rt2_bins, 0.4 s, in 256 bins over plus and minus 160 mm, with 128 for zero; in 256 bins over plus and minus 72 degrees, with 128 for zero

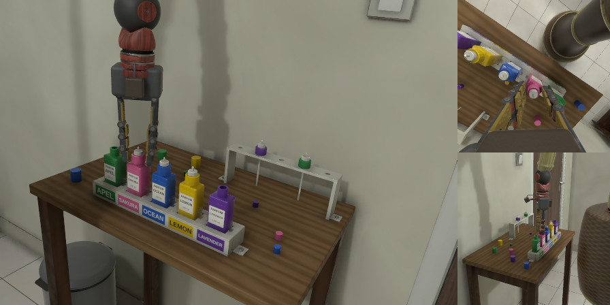R 473 -37 128, 0 0 -100, -78 62 0, 36. Base. Camera 110 -671 433, 65 66 -38, 73 -68 9

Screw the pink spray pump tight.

0 128 128 128 128 128 211 186 128 128 128
